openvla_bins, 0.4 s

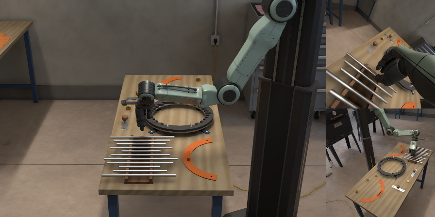R -99 77 2138, 1 89 45, -10 -45 89, 15, tips 20 39 149, 30 73 150, 8 73 150, -13 48 80. Base. Camera 1140, 0 -89 -45

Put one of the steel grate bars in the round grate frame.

128 139 149 129 144 135 32 128 128 128 128 128 128 128 128 128 128 128 128 128 128 128
